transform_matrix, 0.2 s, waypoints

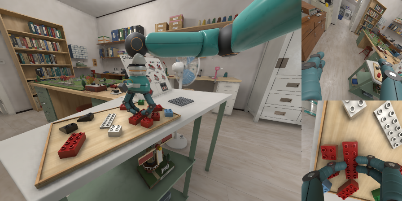R 447 -283 28, 0 0 -100, 96 28 0, 19, tips 0 -20 129, 12 16 130, -12 16 130. L 155 416 380, 93 1 -37, 15 -92 37, 126, tips 0 75 145, 12 -74 147, -12 -74 147. Base. Head -45 19. Camera 168 -66 204, 67 -67 -32, -71 -71 0
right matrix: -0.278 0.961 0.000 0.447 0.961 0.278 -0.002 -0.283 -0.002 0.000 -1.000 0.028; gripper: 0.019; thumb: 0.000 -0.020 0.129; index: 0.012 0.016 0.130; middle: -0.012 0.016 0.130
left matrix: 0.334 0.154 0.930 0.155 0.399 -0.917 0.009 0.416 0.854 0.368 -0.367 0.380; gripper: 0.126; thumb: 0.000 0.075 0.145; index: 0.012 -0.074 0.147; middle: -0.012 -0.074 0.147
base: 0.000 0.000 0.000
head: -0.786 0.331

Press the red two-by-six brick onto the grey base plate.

right matrix: -0.278 0.961 0.000 0.447 0.961 0.278 -0.002 -0.284 -0.002 0.000 -1.000 0.028; gripper: 0.004; thumb: 0.000 -0.010 0.124; index: 0.012 0.008 0.126; middle: -0.012 0.008 0.126
left matrix: 0.338 0.156 0.928 0.154 0.400 -0.917 0.009 0.417 0.852 0.368 -0.373 0.379
head: -0.775 0.327
